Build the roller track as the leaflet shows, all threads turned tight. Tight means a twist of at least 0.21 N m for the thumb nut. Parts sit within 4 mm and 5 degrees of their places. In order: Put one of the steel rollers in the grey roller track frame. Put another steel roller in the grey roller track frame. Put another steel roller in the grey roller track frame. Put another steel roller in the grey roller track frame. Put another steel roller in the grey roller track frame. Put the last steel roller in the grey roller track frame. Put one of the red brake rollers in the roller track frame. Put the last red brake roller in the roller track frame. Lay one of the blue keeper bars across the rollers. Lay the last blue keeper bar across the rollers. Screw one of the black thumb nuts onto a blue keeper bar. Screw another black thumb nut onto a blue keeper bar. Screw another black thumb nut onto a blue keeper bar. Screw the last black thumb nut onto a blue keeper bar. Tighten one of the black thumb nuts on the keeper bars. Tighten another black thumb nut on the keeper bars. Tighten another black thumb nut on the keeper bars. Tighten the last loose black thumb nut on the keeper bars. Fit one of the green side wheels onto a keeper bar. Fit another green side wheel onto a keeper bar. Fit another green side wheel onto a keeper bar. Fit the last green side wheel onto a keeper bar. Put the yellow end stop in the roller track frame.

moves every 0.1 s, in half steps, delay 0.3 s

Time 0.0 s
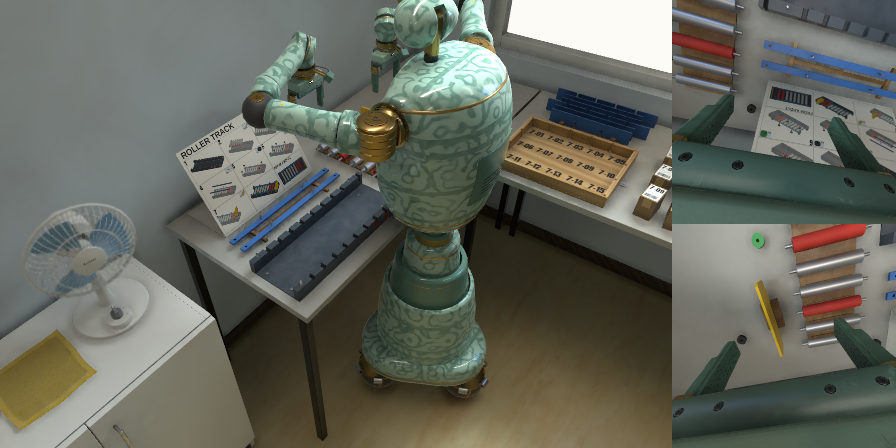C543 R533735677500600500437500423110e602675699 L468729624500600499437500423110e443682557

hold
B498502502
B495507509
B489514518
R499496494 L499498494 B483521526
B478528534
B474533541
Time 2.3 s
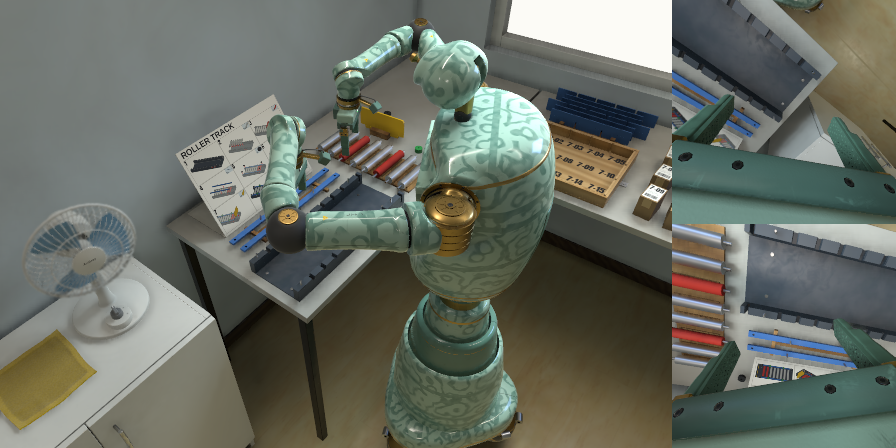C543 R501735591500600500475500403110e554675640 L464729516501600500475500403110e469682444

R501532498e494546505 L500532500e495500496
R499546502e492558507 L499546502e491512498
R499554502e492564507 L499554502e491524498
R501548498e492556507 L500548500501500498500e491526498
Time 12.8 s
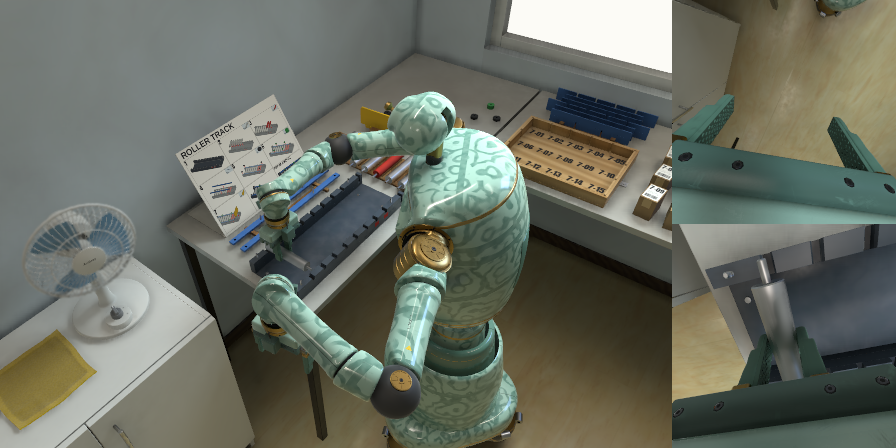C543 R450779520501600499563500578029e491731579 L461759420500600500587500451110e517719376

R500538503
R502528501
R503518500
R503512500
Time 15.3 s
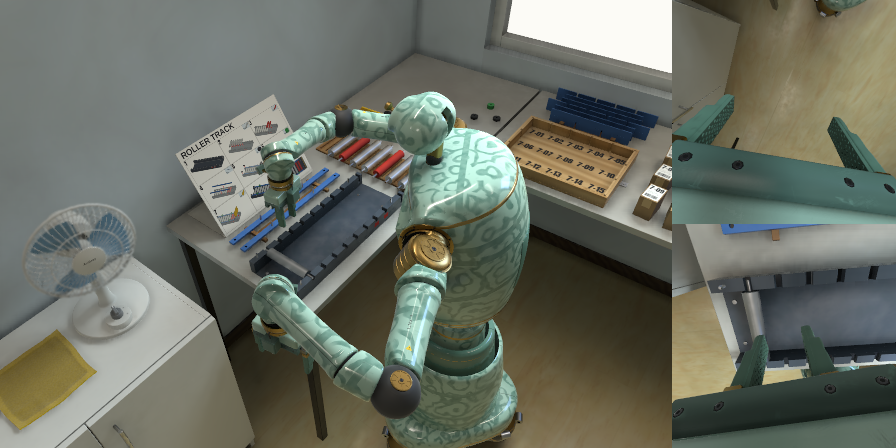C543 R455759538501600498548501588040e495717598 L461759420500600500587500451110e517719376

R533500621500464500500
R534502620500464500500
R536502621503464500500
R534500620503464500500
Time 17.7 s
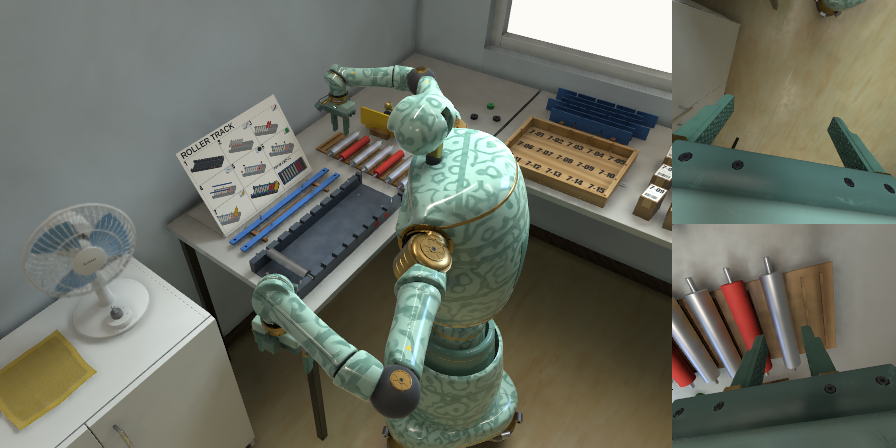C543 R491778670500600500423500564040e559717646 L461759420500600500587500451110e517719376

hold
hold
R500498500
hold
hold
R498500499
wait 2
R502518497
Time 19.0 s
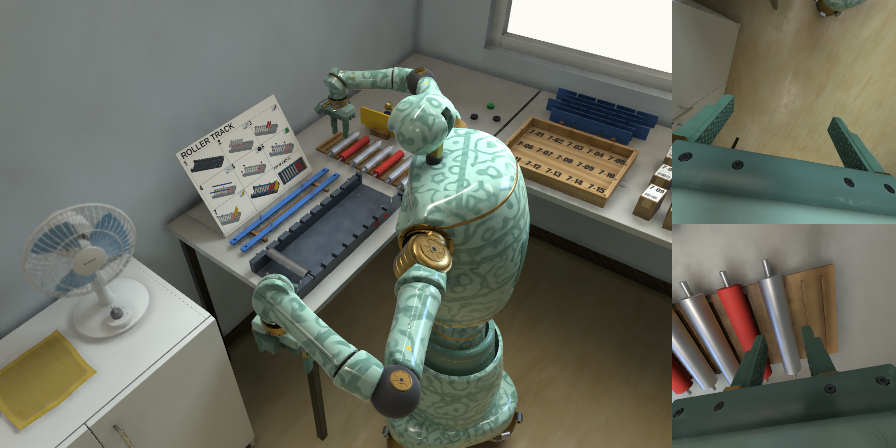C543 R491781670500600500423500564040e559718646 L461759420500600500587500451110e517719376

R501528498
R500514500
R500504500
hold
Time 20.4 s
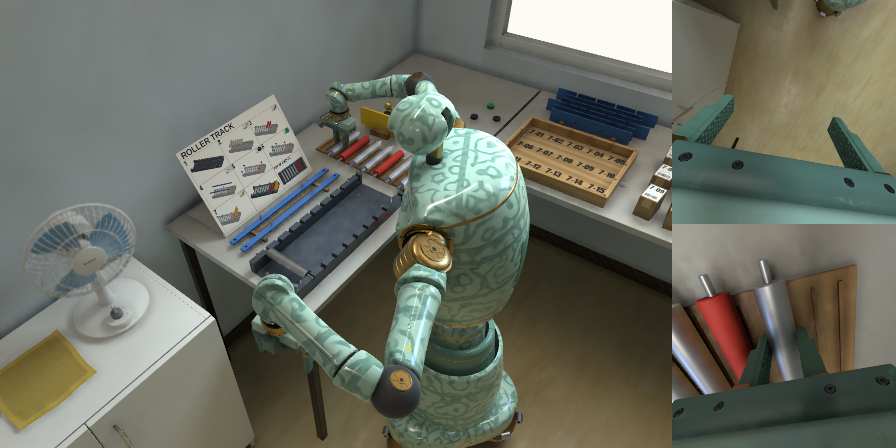C543 R491793669500600500424500564029e558722646 L461759420500600500587500451110e517719376

R470438424500522500500
R461468399500530500500
R457482386500532500500
R456484383500534500500
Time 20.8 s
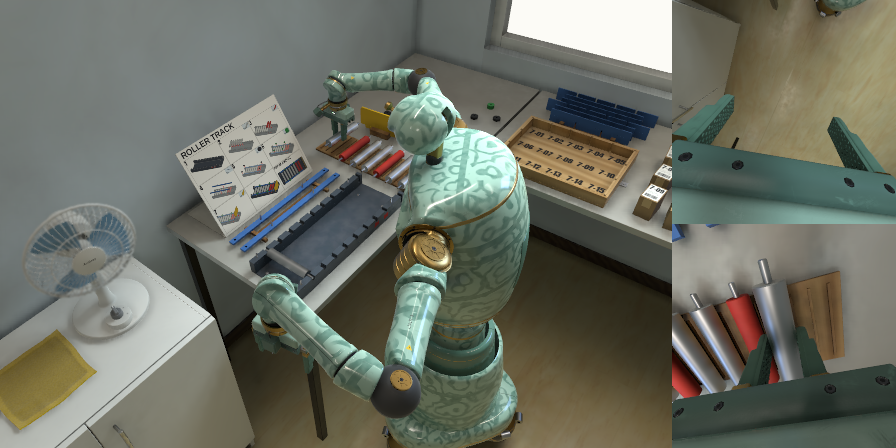C543 R490778665500600500427500568029e559718647 L461759420500600500587500451110e517719376

R456484383499534502500e447492490
R456486383497534500500
R455484385497534500500
R457484386500532500500
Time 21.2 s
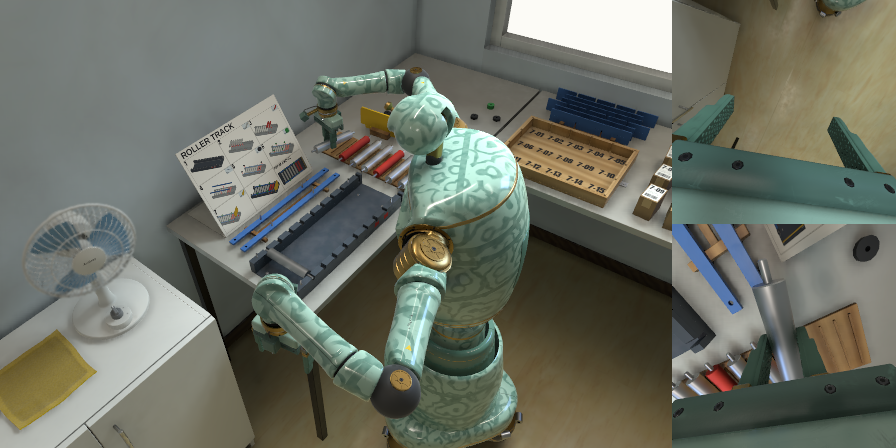C543 R481773642500600501444500583029e553717646 L461759420500600500587500451110e517719376

R460486388500532500500
R462486395499530502500
R469488416499524502500
R478490440500518500500
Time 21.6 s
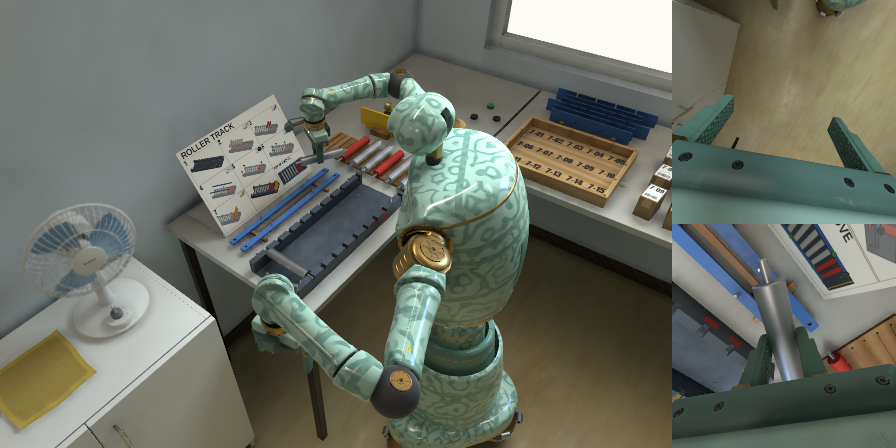C543 R473771621501600500464501593029e540716642 L461759420500600500587500451110e517719376

R489496469500510500500
hold
hold
hold
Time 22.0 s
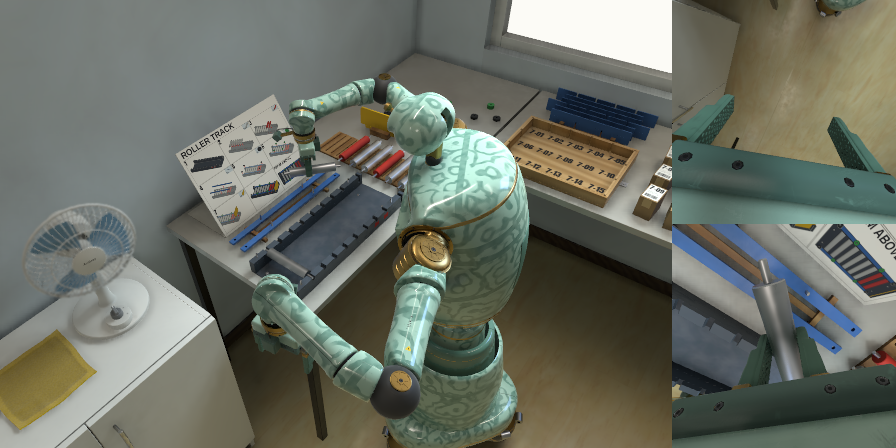C543 R465768600501600500484500599029e527716636 L461759420500600500587500451110e517719376

hold
B498501500
B491504494
B477509483
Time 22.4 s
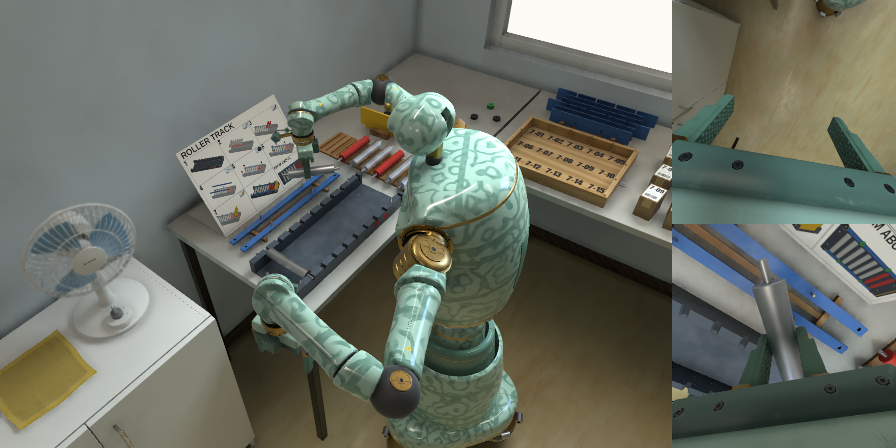C543 R464768599501600500485500599029e527716635 L461759420500600500587500451110e517719376

B464513473
R508492496 B459515469
B463514471
B473510479
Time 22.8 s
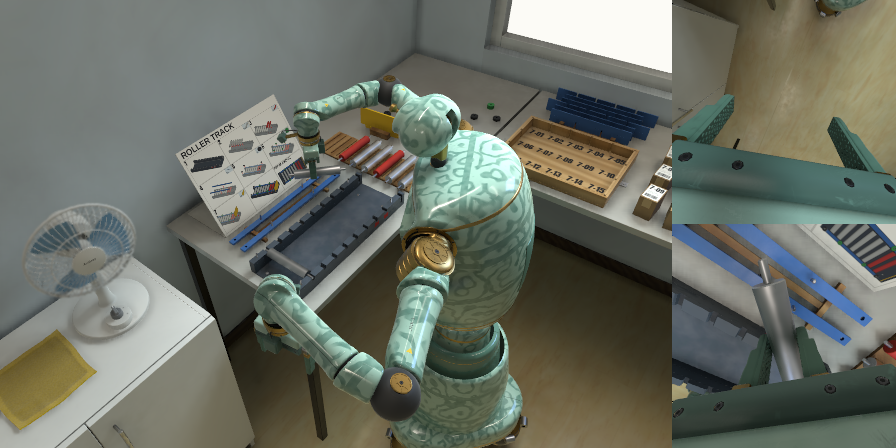C543 R472769599501600500489500599029e533716634 L463759420500600500586500448110e518719375

B488505491
hold
hold
hold
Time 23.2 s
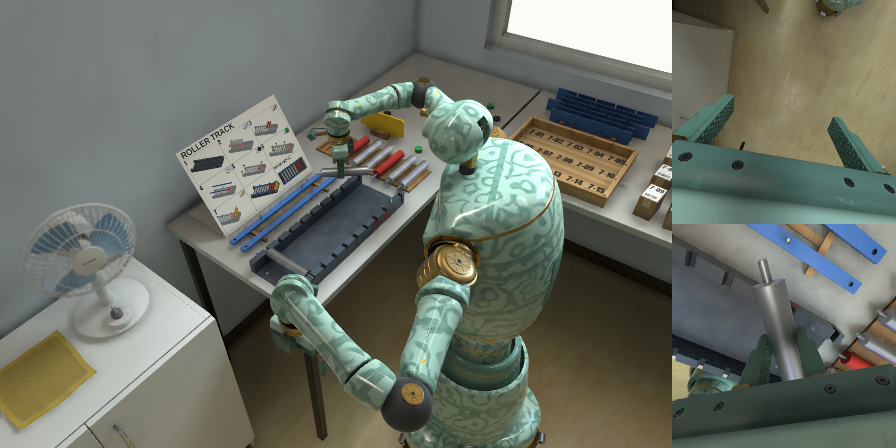C543 R493768597500600500496500600029e557716627 L470759419500600500582500442110e521719370

hold
hold
hold
hold
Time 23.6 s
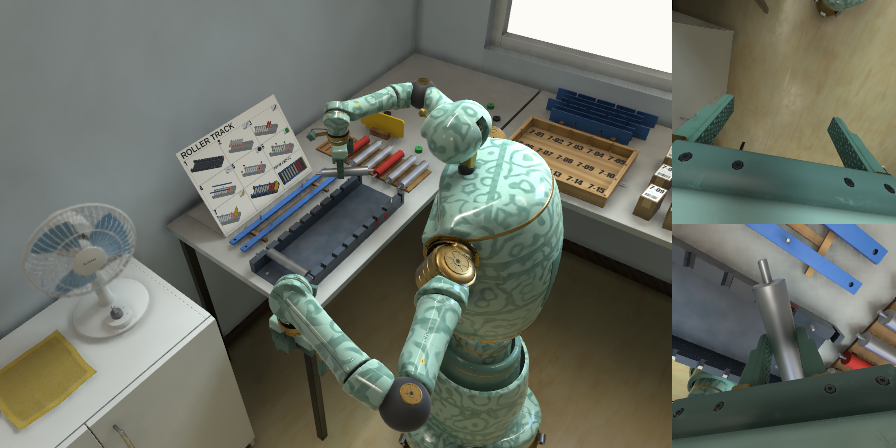C543 R492768597501600500496500600029e557716627 L469759419500600500582500442110e521719370

hold
R490502474500508500500
R475506448500516500500
R461512422500524500500
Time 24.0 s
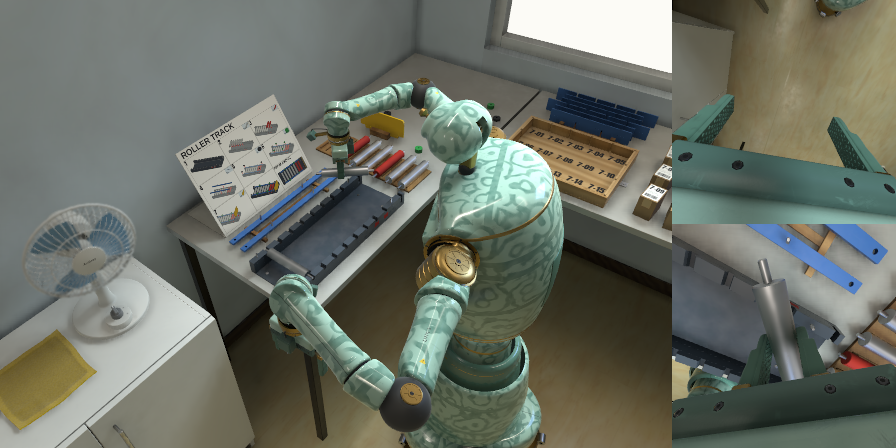C543 R492768597501600500496500600029e557716627 L469759419500600500582500442110e521719370

R454514406500528500500
R451516397500532500500
R449514392499534502500
R448516391499534502500
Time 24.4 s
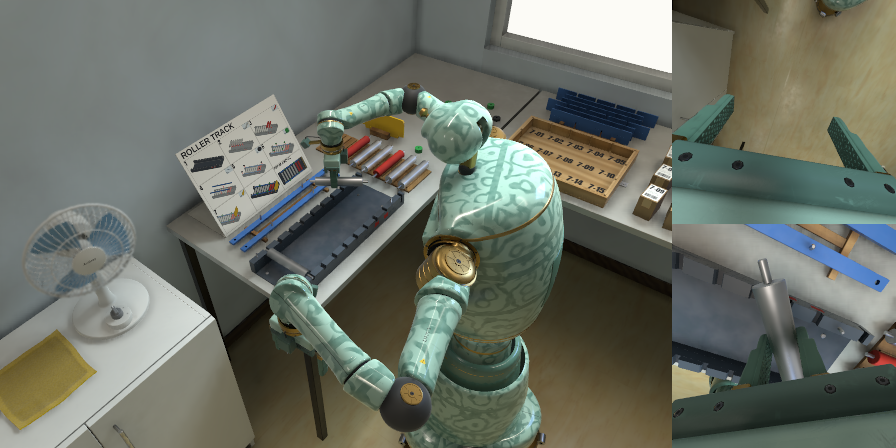C543 R486770585501600500509500600029e550718623 L469759419500600500582500442110e521719370

R446516393502532501500
R448516391500532500500
R448516394499534502500
R450516398499532502500
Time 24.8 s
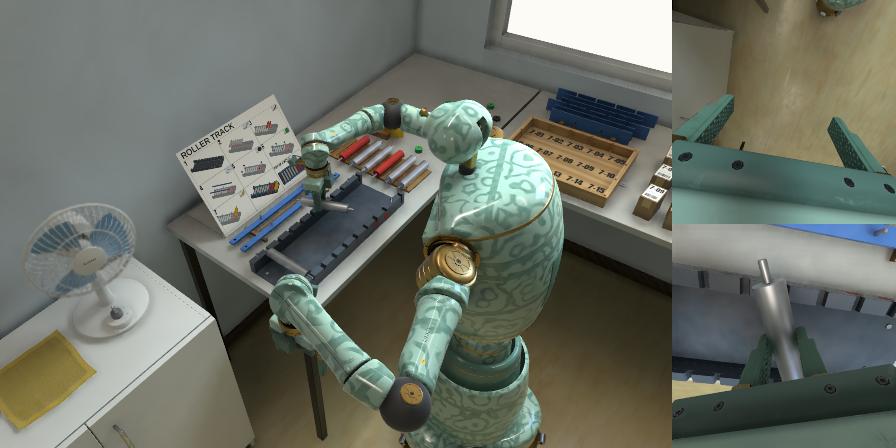C543 R474774562501600500533500594029e533722609 L469759419500600500582500442110e521719370

R455514405500530503500
R464510422502524501500
R474506445500518500500
R485502473
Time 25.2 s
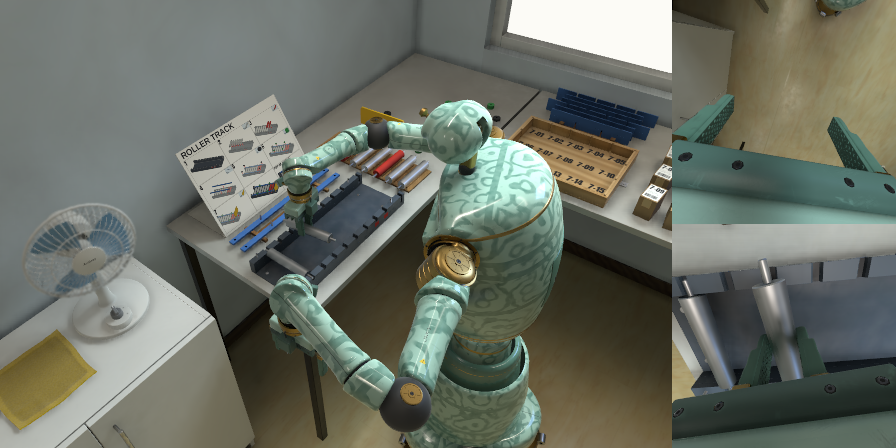C543 R464777543502600499552500585029e520725588 L469759419500600500582500442110e521719370

hold
R500498500
hold
hold
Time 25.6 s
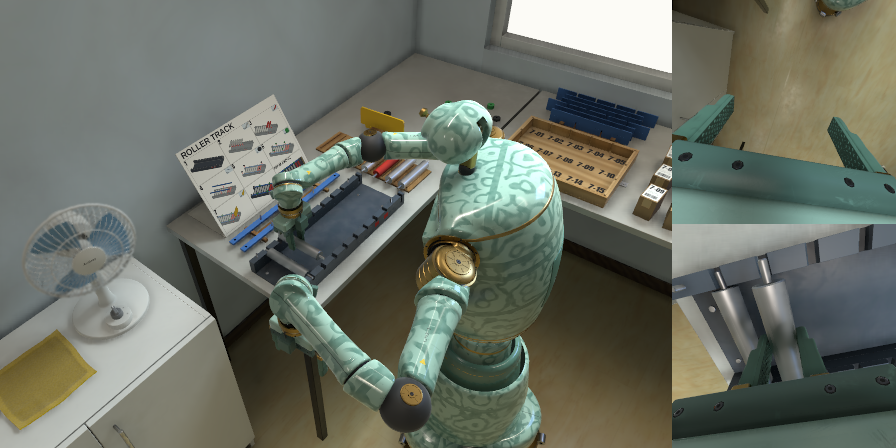C543 R458779530501600500563499578029e516726574 L469759419500600500582500442110e521719370

hold
R502498501
R503498502
hold
R502496501
hold
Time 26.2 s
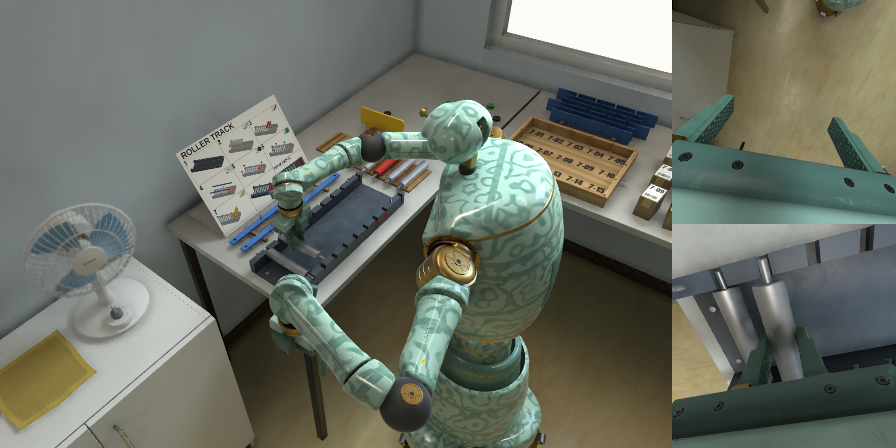C543 R458780530501600499563500578029e516726574 L469759419500600500582500442110e521719370

hold
R497516498
R494534495499500502500
R496538495
R501528498
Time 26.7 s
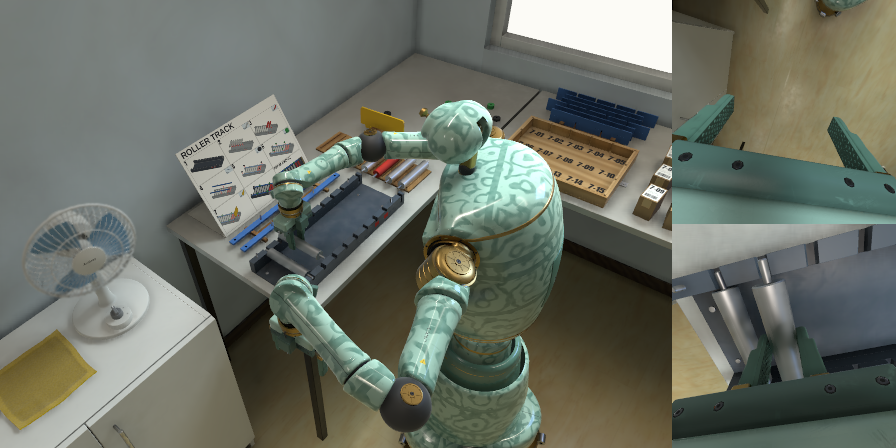C543 R458780531501600499563500578029e516726575 L469759419500600500582500442110e521719370

R503518500
R502510501
R500504500
hold
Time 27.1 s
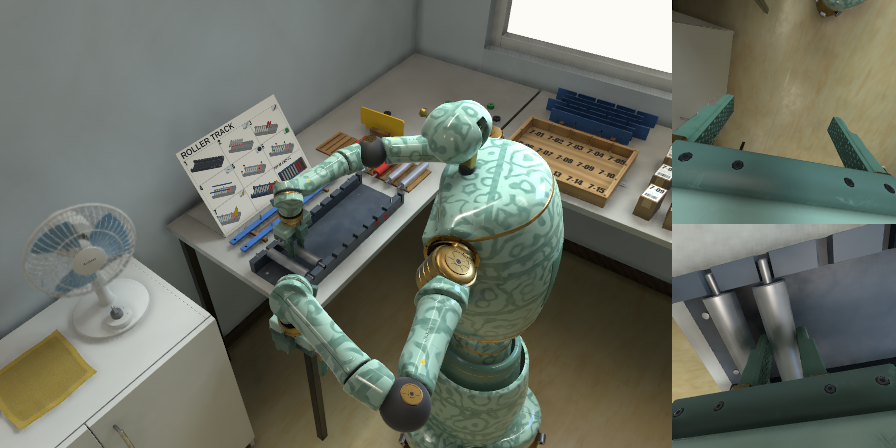C543 R458787530501600499563500578029e516730573 L469759419500600500582500442110e521719370

hold
R503500500500500500511
hold
hold
hold
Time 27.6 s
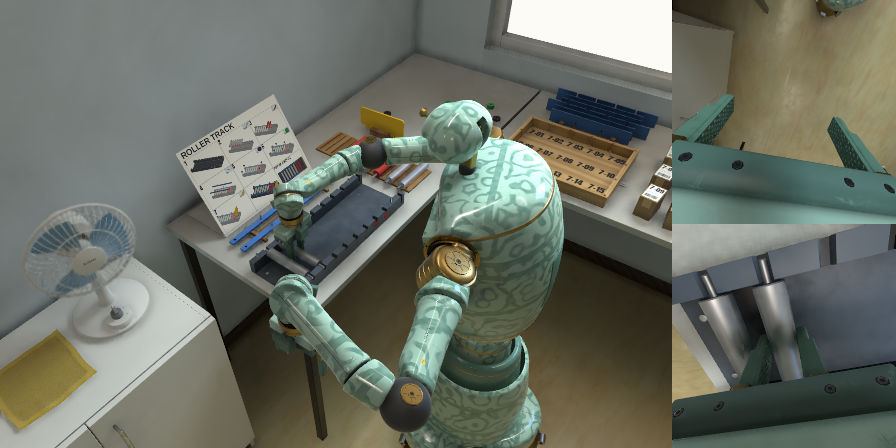C543 R458788530501600499563500578029e516731573 L469759419500600500582500442110e521719370

hold
hold
R500494500
R500470500e499490502
R502440501
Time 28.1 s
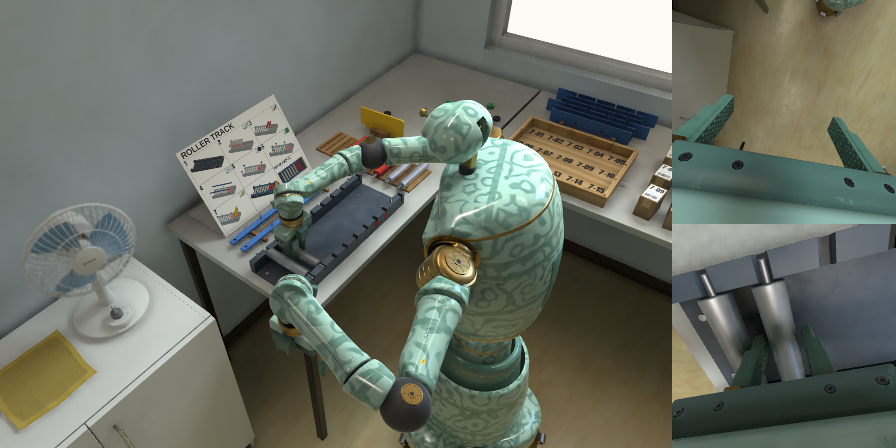C543 R458789530501600499563500578040e516731573 L469759419500600500582500442110e521719370

R506414515500496500500
R513404533500490500500
R528426565500476500500
R543458594500466500500
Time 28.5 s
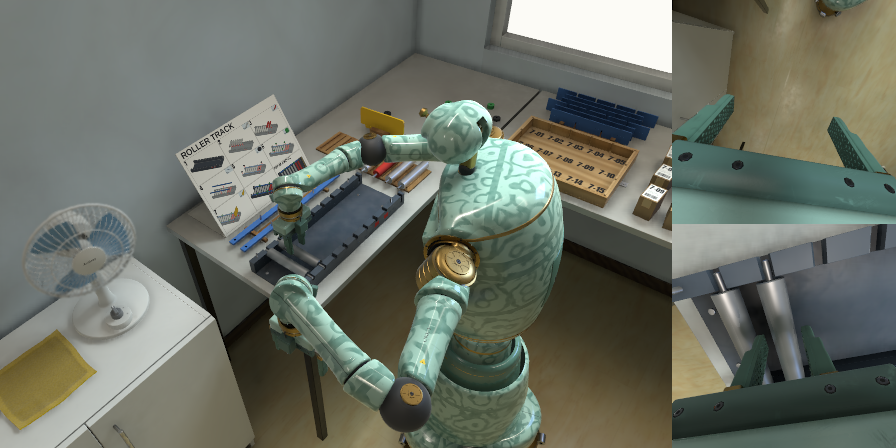C543 R458780530501600499563500578040e516729574 L469759419500600500582500442110e521719370

R550484612500460500500
R552496616501458498500
R550500615501458498500
R552500616501458498500e568498588
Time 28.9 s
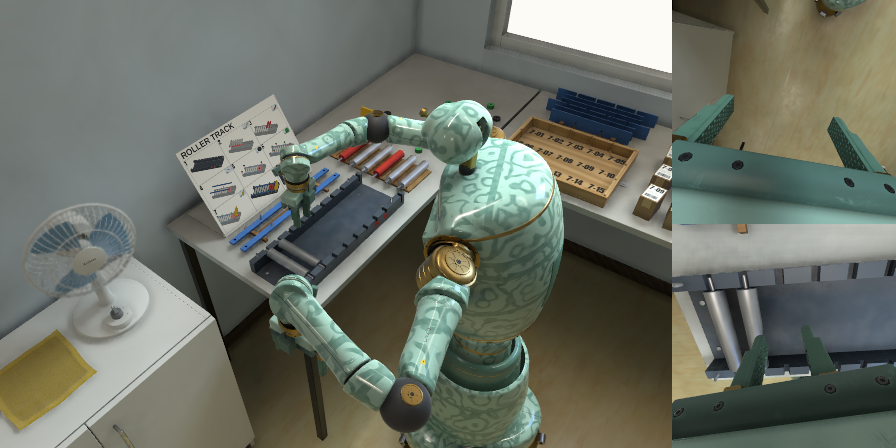C543 R463767543500600499550501587040e520719588 L469759419500600500582500442110e521719370

R552502616501458498500
R552502616501458498500
R552500616501458498500
R552500616500458500500
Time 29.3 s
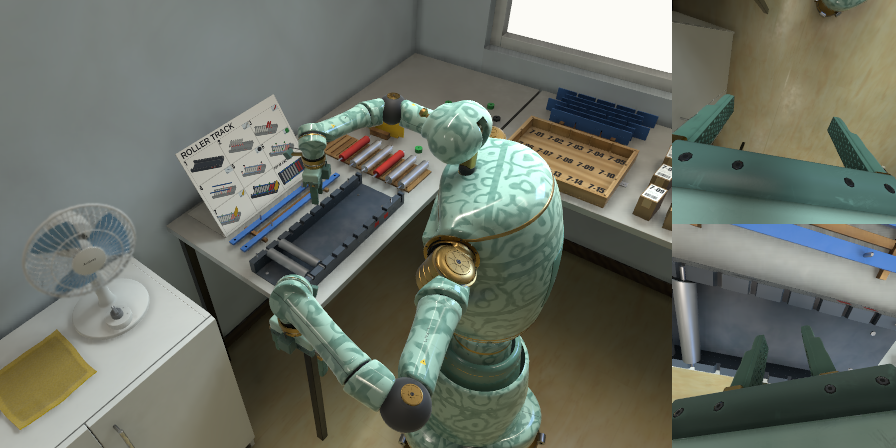C543 R474767567500600500522501598040e533717609 L469759419500600500582500442110e521720370

R552500616500458500500
R552500616501458498500
R552498613501458498500
R552498613501458498500
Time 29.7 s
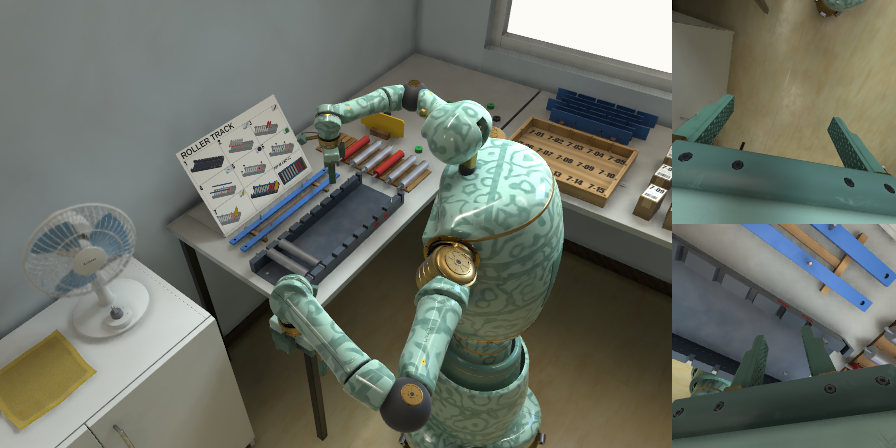C543 R486767594499600499487500599040e550715623 L469759419500600500582500442110e521720370

R550498615501458498500
R550500615501458498500
R550500615501458498500
R551506610500460500500
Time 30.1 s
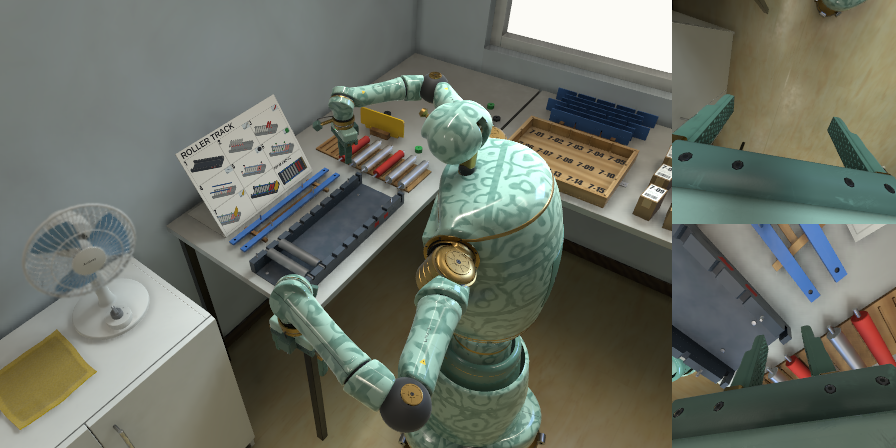C543 R497767619500600500457500590040e566713630 L469759419500600500582500442110e521720370

R547526599500464500500
R539548583503470500500
R522556553503480500500
R510550523503490500500
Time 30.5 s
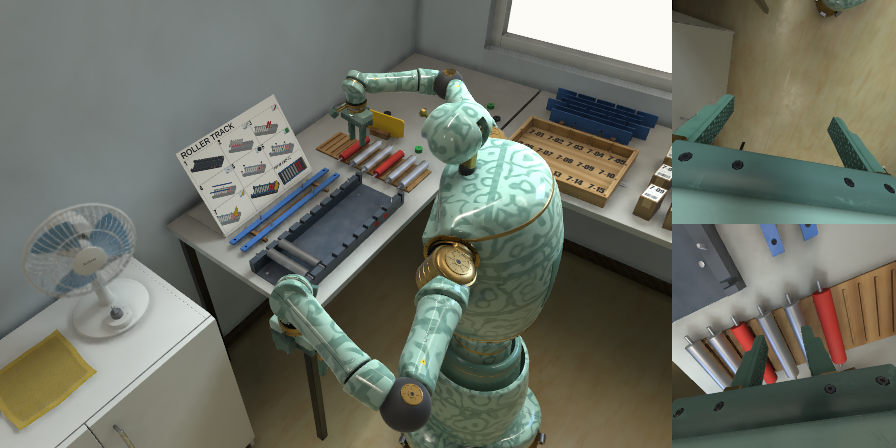C543 R507768642500600499433500574040e578713633 L470759419500600500582500442110e521720370

R504530505
R501510498500500500500
hold
hold
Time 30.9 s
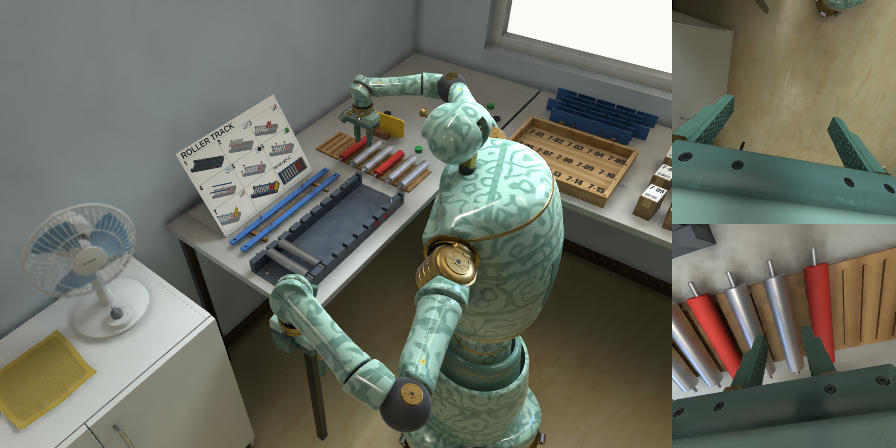C543 R512779652500600500424500565040e581717634 L469759419500600500582500442110e521720370

hold
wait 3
R499520502
R499540502500498500500
R499548502
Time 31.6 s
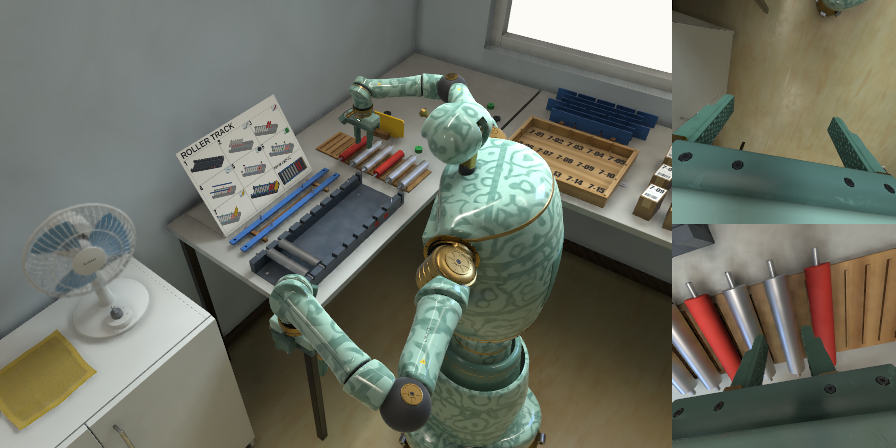C543 R512779652500600500424500565040e581717634 L469759419500600500582500442110e521720370

R500546500
R501538498
R501528498
R500514500
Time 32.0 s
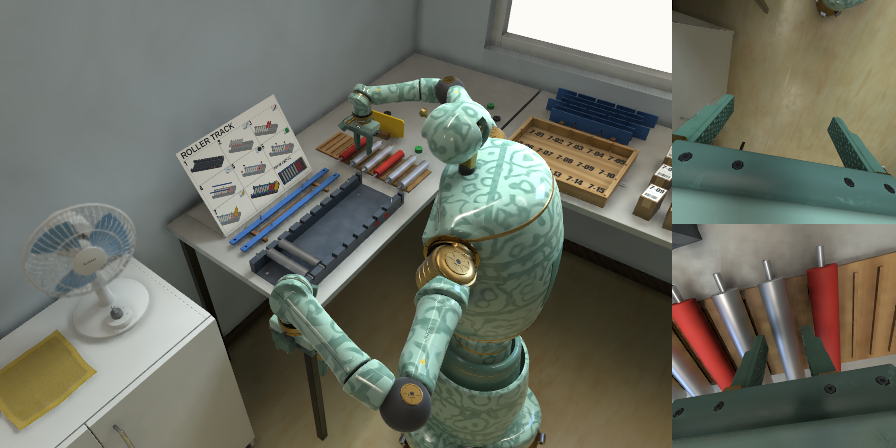C543 R511788652500600500424500565040e580720634 L469759419500600500582500442110e521720370

hold
hold
hold
hold
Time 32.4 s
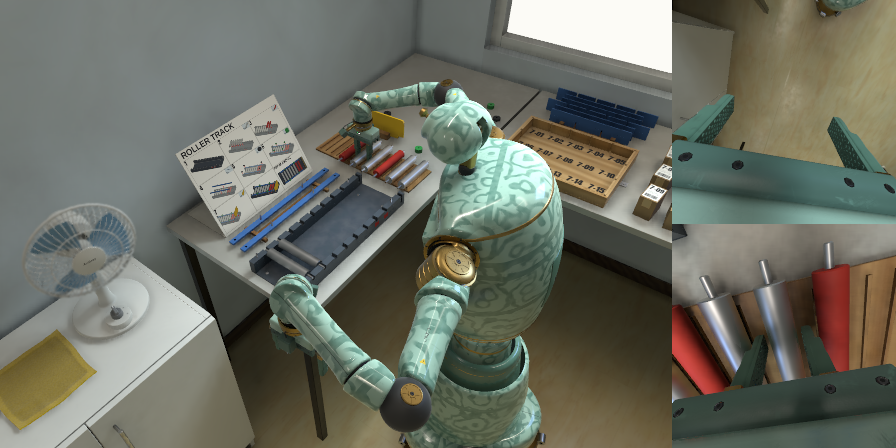C543 R511793652500600500424500565040e579722634 L469759419500600500582500442110e521720370

R502498501500500500460
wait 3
R501494498
R501470498
R498442496500502500500
R490424474500510500500
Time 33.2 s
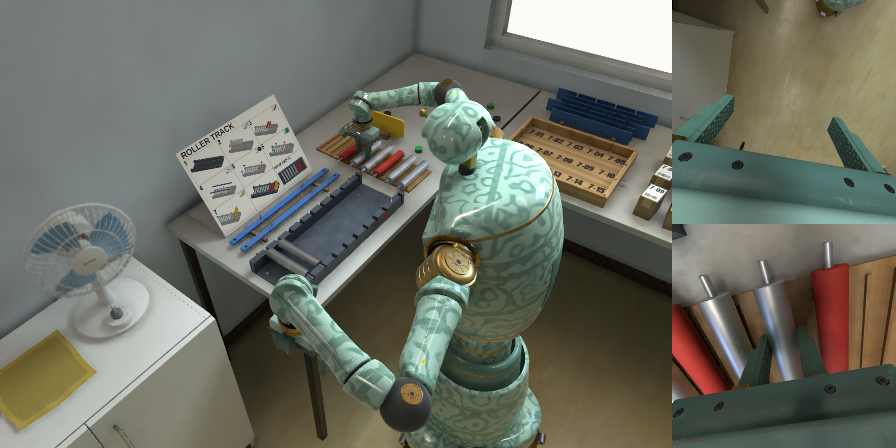C543 R511793652500600500424500564029e579722634 L469759419500600500582500442110e521720370

R479424449500520500500
R466450416500532500500
R456482393500542500500
R452500382500546500500
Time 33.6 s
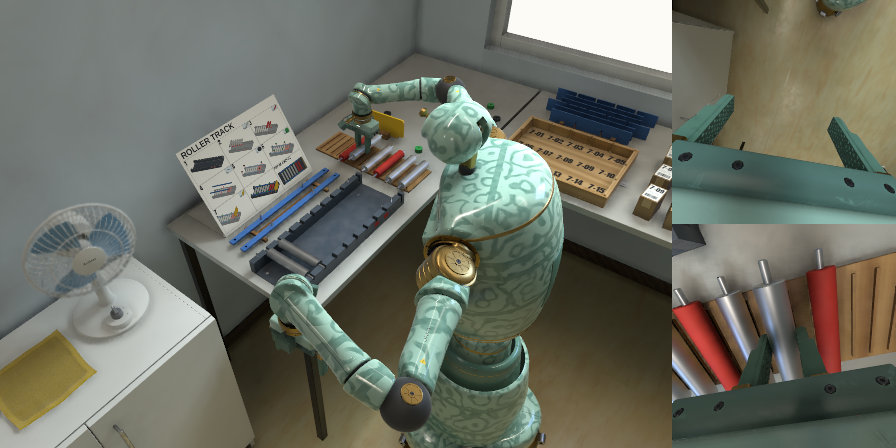C543 R510783650500600500426500567029e580719634 L470759419500600500582500442110e521720370

R453502381500546500500
R453502381499546502500
R453502381499546502500
R453502381499548502500e426506471
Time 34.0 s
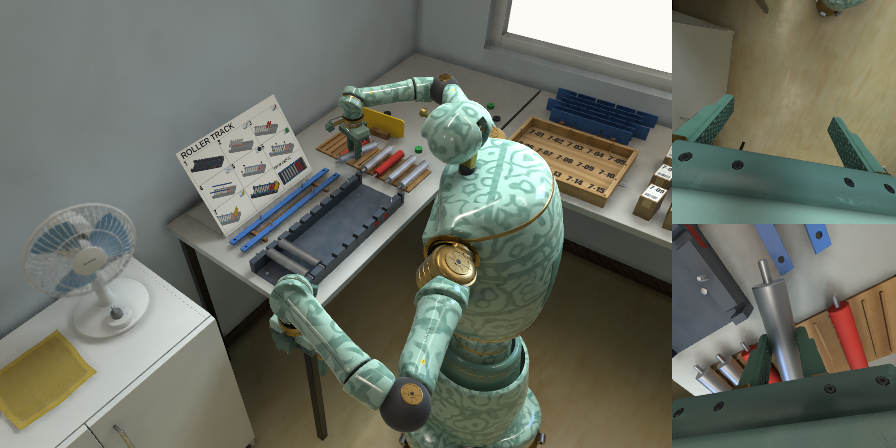C543 R502777630500600501447500585029e574717633 L469759419500600500582500442110e521720370

R452502379499548502500
R452500379500548500500
R453500381498546499500
R452500382497546500500
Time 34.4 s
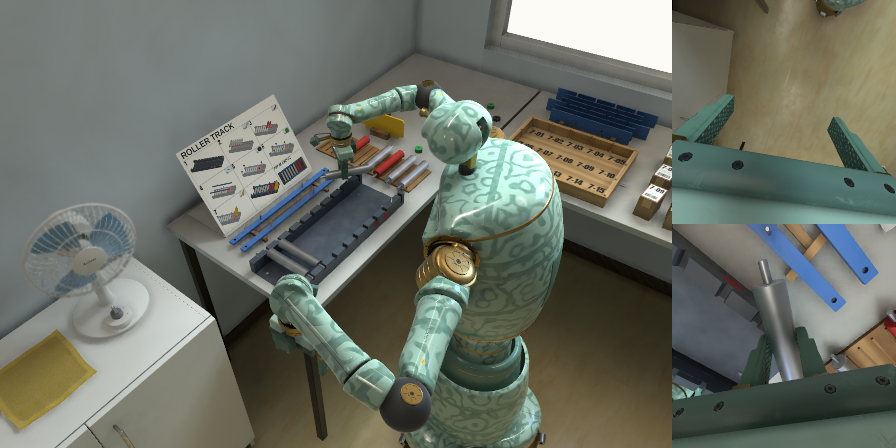C543 R492778605500600500479500598029e560719628 L469759419500600500582500442110e521720370

R454502383499548502500
R453502381500548500500
R455500382500546500500
R454500383499546502500
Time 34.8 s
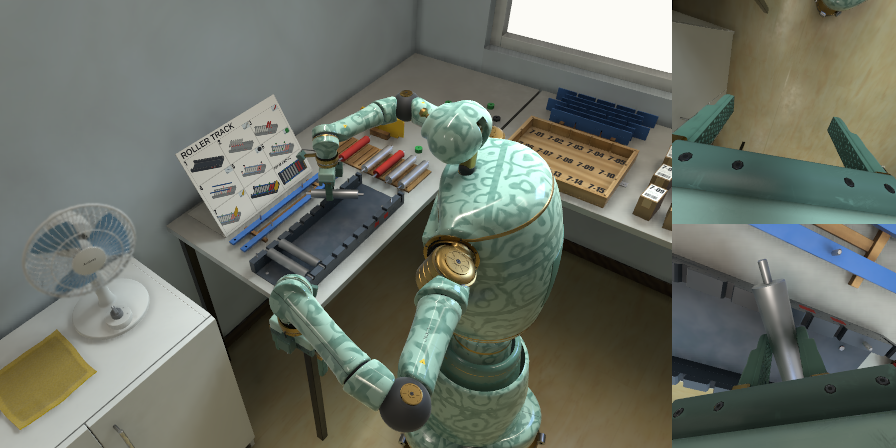C543 R483778582501600500509500600029e543722618 L469759419500600500582500442110e521719370

R458500391499544502500
R466500413500536500500
R475498435502526501500
R486498466500514503500
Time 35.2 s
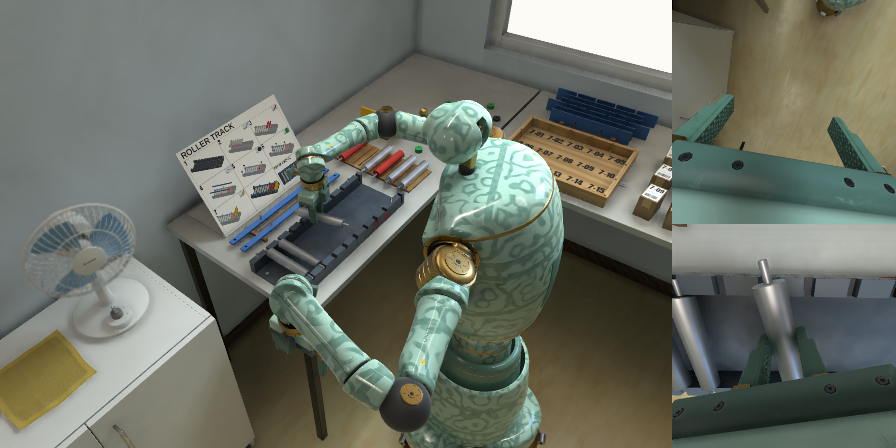C543 R471779554501600499546500589029e527725600 L469759419500600500582500442110e521719370

hold
hold
hold
hold
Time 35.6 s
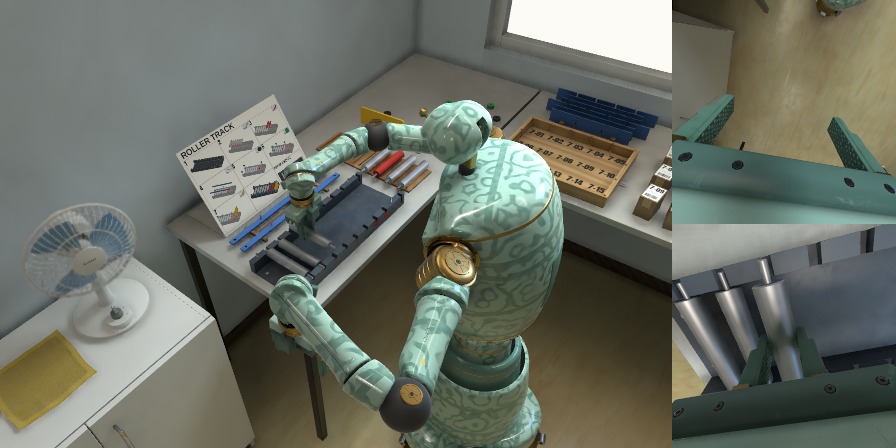C543 R466779540501600500563500578029e520726587 L469759419500600500582500442110e521719370

hold
hold
R502498501
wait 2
R501518498500500497500
R502536497
R502540497
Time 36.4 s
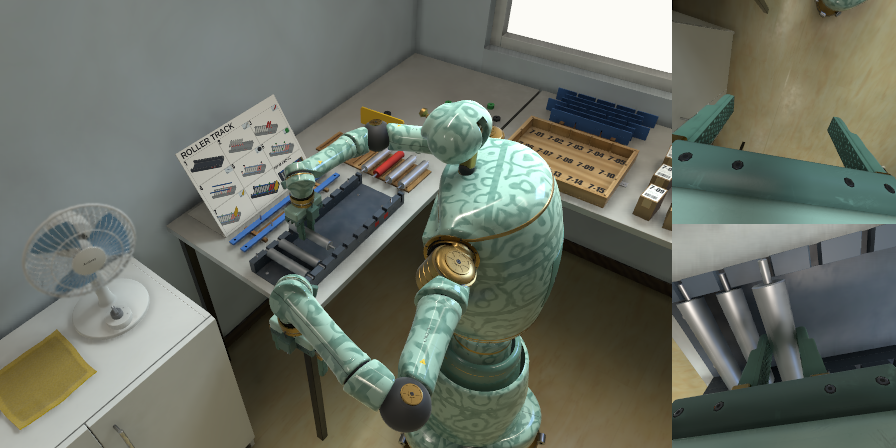C543 R466779540500600499563500578029e520727588 L469759419500600500582500442110e521720370

R500528500
R500518500
R500510500
R503504500
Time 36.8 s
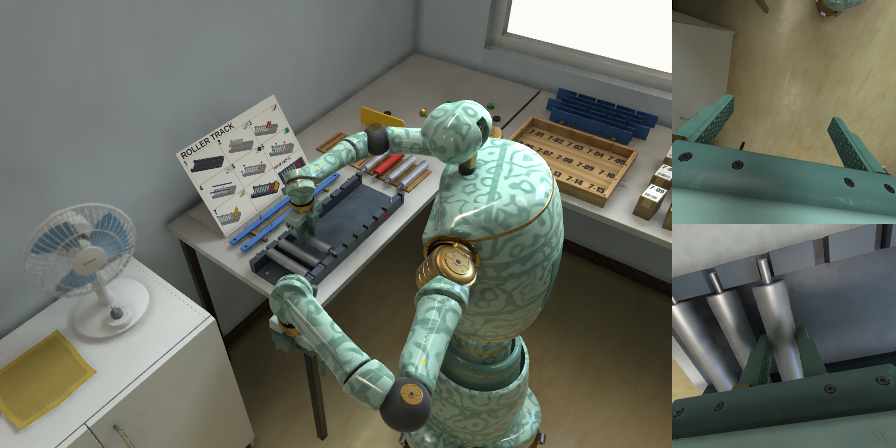C543 R466785540502600499563499578029e520730587 L469759419500600500582500442110e521720370

hold
hold
hold
R500500500500500500511
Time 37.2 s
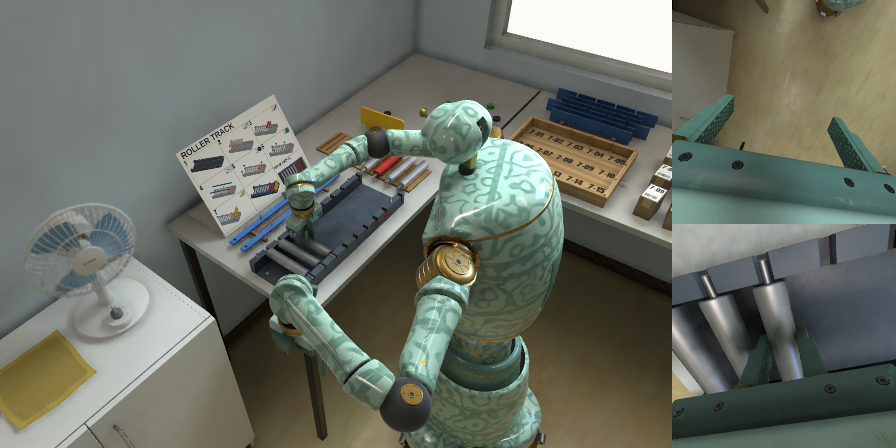C543 R465788540501600499563499578029e520732586 L469759419500600500582500442110e521720370

hold
hold
hold
R503484500
R502458501
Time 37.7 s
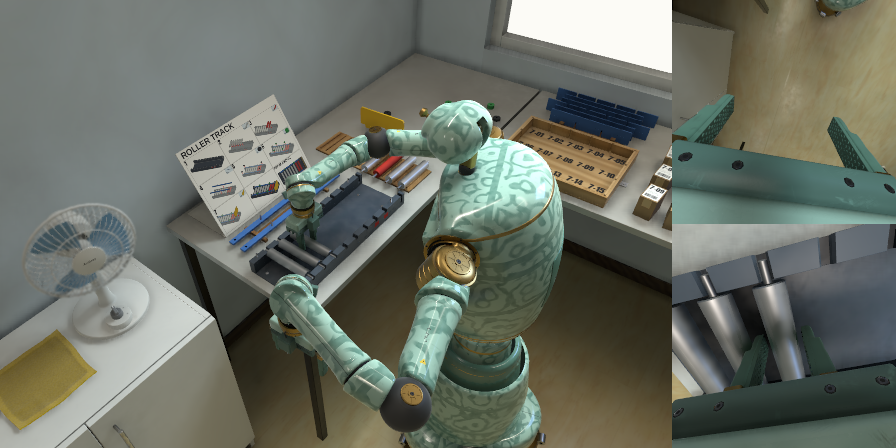C543 R465788540501600500563500578040e520732586 L469759419500600500582500442110e521720370

R504428508500496500500
R510406520500492500500e504448521
R524412544498482499500
R540442576498468499500
